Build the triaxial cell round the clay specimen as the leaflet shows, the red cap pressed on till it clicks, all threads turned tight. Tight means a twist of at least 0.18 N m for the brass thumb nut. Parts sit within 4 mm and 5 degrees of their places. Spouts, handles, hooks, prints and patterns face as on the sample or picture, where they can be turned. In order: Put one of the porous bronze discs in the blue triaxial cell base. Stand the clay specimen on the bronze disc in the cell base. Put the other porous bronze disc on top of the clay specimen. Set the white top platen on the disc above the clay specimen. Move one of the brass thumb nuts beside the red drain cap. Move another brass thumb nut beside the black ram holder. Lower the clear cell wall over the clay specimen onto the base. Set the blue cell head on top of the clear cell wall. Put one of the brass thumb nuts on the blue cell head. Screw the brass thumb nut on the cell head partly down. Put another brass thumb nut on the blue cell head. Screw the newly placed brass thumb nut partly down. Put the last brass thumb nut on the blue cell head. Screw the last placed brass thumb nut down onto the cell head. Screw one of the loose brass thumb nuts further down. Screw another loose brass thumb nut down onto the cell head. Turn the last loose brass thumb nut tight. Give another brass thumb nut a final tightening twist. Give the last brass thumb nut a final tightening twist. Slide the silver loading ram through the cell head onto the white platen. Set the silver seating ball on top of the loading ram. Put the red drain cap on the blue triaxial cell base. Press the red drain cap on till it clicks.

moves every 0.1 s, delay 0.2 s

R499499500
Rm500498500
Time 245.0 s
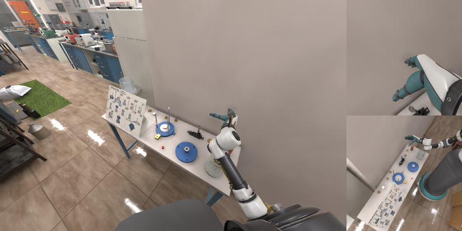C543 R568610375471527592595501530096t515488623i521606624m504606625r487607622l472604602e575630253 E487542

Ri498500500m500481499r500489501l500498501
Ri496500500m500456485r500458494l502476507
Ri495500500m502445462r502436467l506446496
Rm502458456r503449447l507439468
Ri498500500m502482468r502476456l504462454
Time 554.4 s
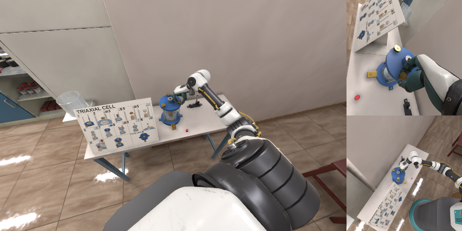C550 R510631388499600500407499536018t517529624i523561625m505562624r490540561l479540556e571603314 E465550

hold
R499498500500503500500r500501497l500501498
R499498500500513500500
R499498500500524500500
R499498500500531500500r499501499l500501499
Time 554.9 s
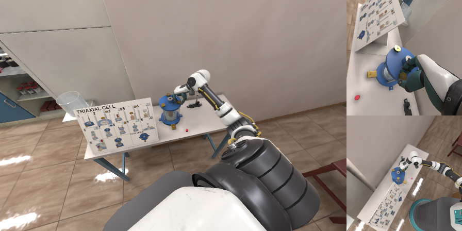C550 R510631388499600500407499537018t517529624i523561625m505562624r491540558l479540553e571603314 E465550

R499498500500533500500
R499498500500533499500
R499498500500533499500r500502499l500500499
R499498500500533499500
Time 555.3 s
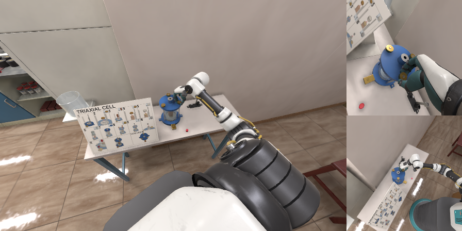C550 R510631388499600500426500567018t516529624i523561625m505563624r490542557l478541552e572607310 E465550

R499498500501533500500
R500498500501533499500
R500498500500531499500m500481491
R501498500500525499500t511536484
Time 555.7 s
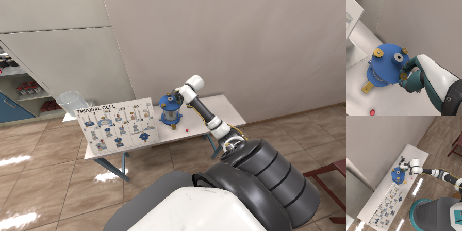C550 R510631388499600500460500592017t512529624i523560625m505564625r490543556l478542551e562616306 E465550

R502498500500517499500t514536483i498486494m499479490
R503497500500513499500t517536483
R500498498500498500500
Rt519536483
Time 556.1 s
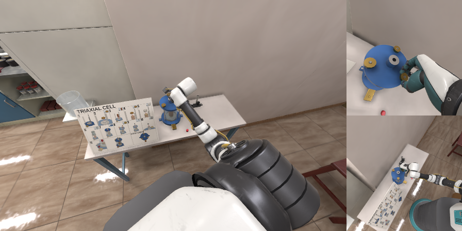C550 R510632388499600501492499600016t506530623i524557624m506565625r490543556l478542551e549622303 E465550

hold
R500498499t519536483i496486494m501479490
hold
Rt515528489i496489495m502484493
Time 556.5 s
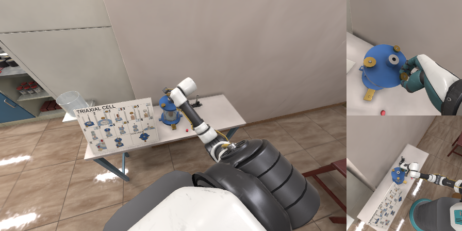C550 R509632388499600501489499599015t508531623i525558624m504565625r490543556l478542551e549621303 E465550

Rt505510498i499496499m501495498
Rt500499500i500501500m500501500
Rt500497500i501503500m499503500
Rt501496500i500505500m499504500
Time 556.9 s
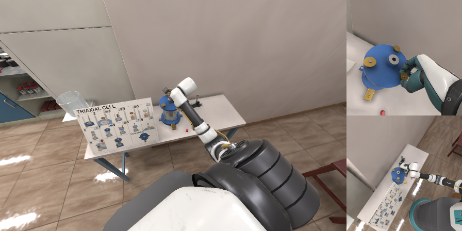C550 R509632388499600501489499599017t507530623i525558624m505565625r490543556l478542551e550621303 E465550

Rt505491500i501512500m500509500r500498504l500499504
Rt507493501i500514501m501507500r500499503l500499503
Rt506496501i498508501m502501500r500498507l501498506
Rt504500501r500499504l501500503
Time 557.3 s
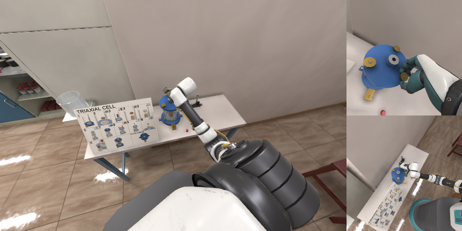C550 R509631388499600501490499599027t508525623i526564624m504571625r490543556l478541551e549621303 E465550

R499498499r500500504l500500503
Rr500500502l500500502
R501496500r500500502
R502496501499500499500r500500502
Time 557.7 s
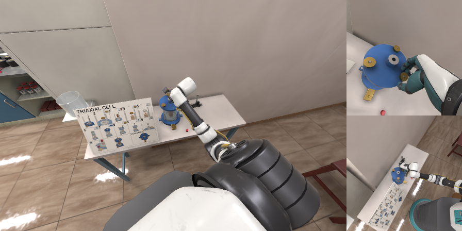C550 R509631388499600501490499599036t514521624i524572625m506572625r490541563l478540557e549621303 E465550

R502496501r500500502l501500501
Rr500499501
Rr500499501
Rl500499501
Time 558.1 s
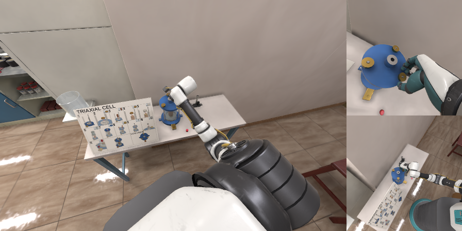C550 R510631389500600500490500600035t515522624i524572625m506572625r490541565l479540559e549621304 E465550

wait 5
R498486501501497500500
R496474503501494500500
R494474508501488500500
R492485511500483500500
R491495514500479500500
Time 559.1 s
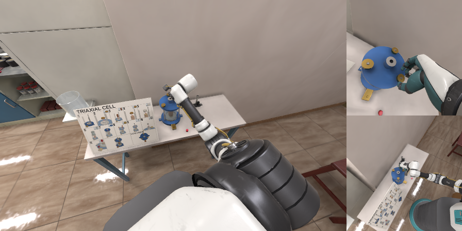C550 R510627390500600501487499599035t515522624i524572625m506572625r490540566l479539560e550619307 E465550

R490498515500478500500
R490499514500478500500
R489499513500479500500
R488499512500479500500
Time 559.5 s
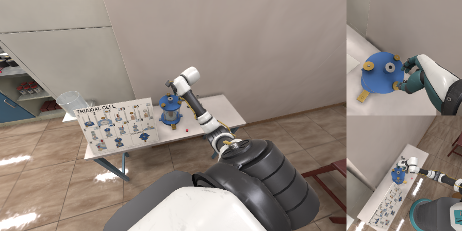C550 R507623395500600500463500593035t515522624i524572625m506572625r490540566l479539560e551614312 E465550

R487500512501479501500
R486499511501478501500
R486500510500479500500
R485499509500479500500
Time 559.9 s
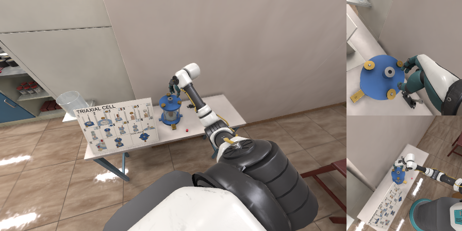C550 R502624400500600500438500578035t515522624i524572625m506572625r490540566l479539560e549610317 E465550

R485500508500479500500
R486500508501479500500
R486501507501480500500
R488503506501482500500
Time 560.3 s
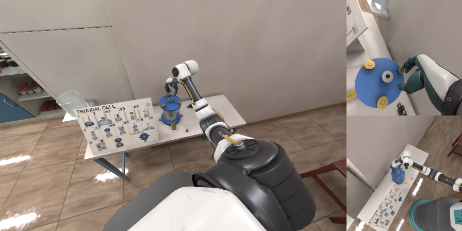C550 R497625404500600500418500558035t515522624i524572625m506572625r490540566l479539560e543606323 E465550

R489507505500485500500t500505500i500495500m501496500
R493513503500490500500
R496516501500494500500t500505500i500495500m500495500
R499512499t500501500i500499500m499500500
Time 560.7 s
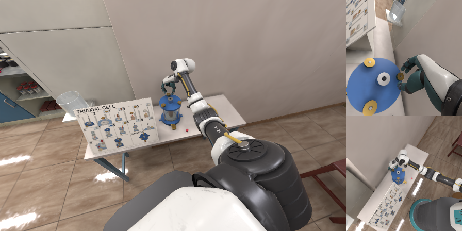C550 R492627407500600500407500536034t515522624i524571625m506571625r490540566l479539560e535601327 E465550

Rt501507498i500497499m500497499r500500499l500501499
Rt501509498i500497499m500497499r500500498l500501498
Rt501510498i500496499m500496499r500500497l501500498
R498498499t501510498i499497499m500497499l501500498
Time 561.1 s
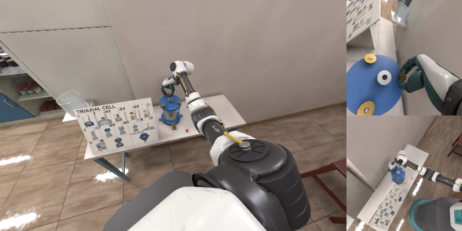C550 R491631408500600500405500531026t515526624i524566625m506567625r490540566l478539560e533601328 E465550

Rt501511497i499496499m500496499r500501498l500500498
Rt501512497i499496499m500496499r500501498
Rt501514496i500495499
Rt501515496m500495498l500501499
Rt501516496i499495499r500500499
Rt501517495i499495499m500494498
Rt502518495i499494499r500500499l501500499
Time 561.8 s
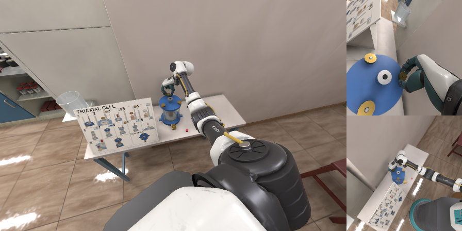C550 R491631408500600500405500531021t515528624i523563625m506564624r490541561l478540555e533601328 E465550

R498498499500502501500t502519494i499493498m499493498
R498498499501512501500t502520494r500501499
R498498499501522500500t502522493m500493497l500500499
R498498499501529500500t503523493i499493498m500493497r499501499
R499498499500531500500t505524492i499492498m500492497
R499498500500532501500t507525491i498492497m499491496r500500499
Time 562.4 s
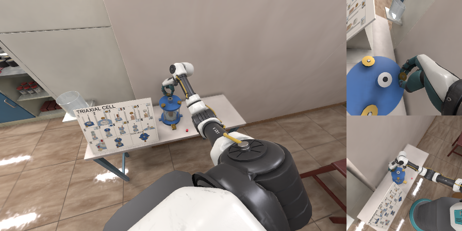C550 R491631408500600500410500544020t513529624i524563625m506564624r490542560l479540554e534604325 E465550

R499498500500532500500t510525491i498491497m499490496r500500499
R499498501501533500500t512526491m499489496l500501499
R499497500501532500500t515527490i498491497m500488495r500500499
R500498499500493500500t517528490
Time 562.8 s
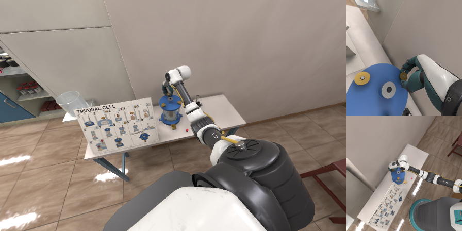C550 R491632408500600500434500575018t507530623i524562624m506564624r490542559l478540554e533610320 E465550

Rt520529489i498492497m499487494r500500499
Rt522530488i497491497m498486494l501500499
Ri497488496r500501499
Rt518531486i497487495m499486494r500501499
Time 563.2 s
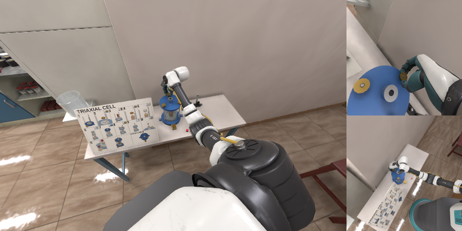C550 R492632408500600500437500578017t507531623i524562624m507564624r490542558l478541553e533610320 E465550

Rt513521493i498491497m500490496
Rt503505499i499498499m500498499r500499500
Rt500499500i500502500m500501500
Rt501497500i500504500m500504500l500500501
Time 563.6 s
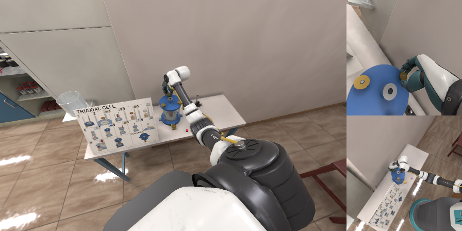C550 R491632407500600500436500577017t508531623i524562625m506564624r490543558l479541552e533610320 E465550

Rt503493500i500507500m500507500r500500501
Rt506492501i500508501m500507501r500500502l500499504
Rt507493501i500505501m500503501r500497504
Rt505498501r500497504l500500503
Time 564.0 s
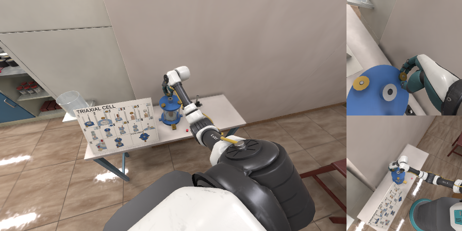C550 R491632408500600500437500578025t507527623i524566624m506568624r490542558l479541553e533610319 E465550

Rr500498503l500500502
Rr500500502
Rt501501500i500501500r500500502l500500502
R500496500
